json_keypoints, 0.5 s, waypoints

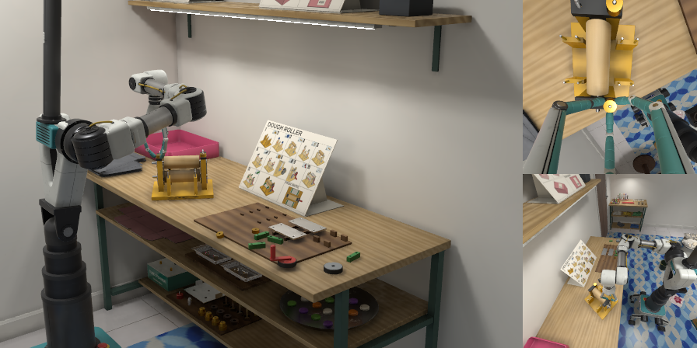R 501 218 968, -1 0 -100, -87 -50 0, 23, tips 0 -17 200, 16 9 200, -16 9 200. Base. Camera -722 -2022 1663, 58 76 -29, 79 -61 -1
{"arm": {"points": [501.7, 217.5, 1087.9, 519.6, 228.3, 967.8, 482.6, 206.9, 968.0], "thumb": [0.0, -17.5, 199.8], "index": [15.6, 8.7, 200.1], "middle": [-15.8, 8.6, 199.8]}, "base": [0.0, 0.0, 0.000]}

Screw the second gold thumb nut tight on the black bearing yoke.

{"arm": {"points": [501.7, 217.3, 1087.5, 513.6, 216.0, 967.5, 489.1, 218.6, 967.6], "thumb": [0.0, -1.0, 193.8], "index": [-5.7, -2.9, 191.4], "middle": [4.2, -3.1, 191.7]}}
